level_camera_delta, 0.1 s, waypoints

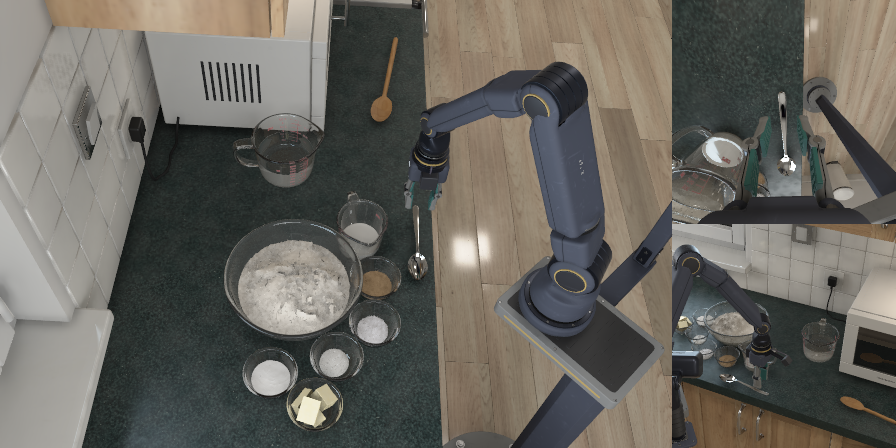R 212 1123 866, 0 100 -1, 100 0 -6, 34. Camera 1182, 3 81 58, 100 -4 0

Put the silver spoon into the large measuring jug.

R499500499500500500500
